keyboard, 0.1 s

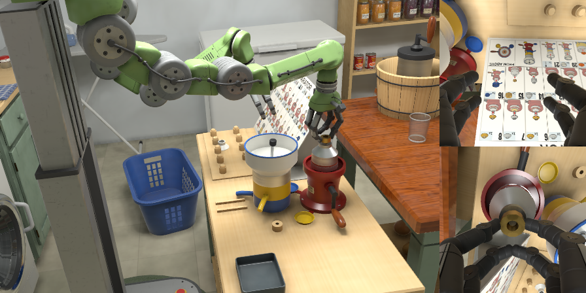R 273 620 1241, -3 100 6, -92 0 -40, 24, tips 19 -20 145, 18 20 145, -18 4 141, -18 -6 141. L 113 597 1431, 33 94 5, -12 0 99, 88, tips 18 52 146, 18 -52 147, -18 -52 147, -18 52 147. Base. Camera 856, -3 46 89, 100 7 0

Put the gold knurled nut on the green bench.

R> a4 s3 q12 x15 thumb 0 -2 1 index 0 1 1 middle 0 1 1
